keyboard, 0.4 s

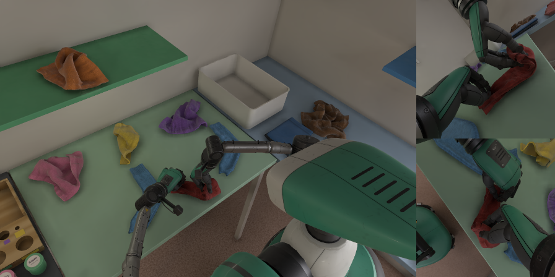R 84 974 660, 43 87 -22, -78 49 39, 1, tips 15 37 126, 22 54 127, 4 53 126, -12 47 122, -28 49 109. L -19 996 700, 24 86 44, -39 50 -77, 0, tips 15 -41 123, 21 -54 125, 4 -53 125, -13 -49 122, -28 -51 109. Base. Camera 1015, 6 72 69, 100 -9 0

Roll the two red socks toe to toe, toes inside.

R> a3 f1 w2 k1 q1 l1 x1
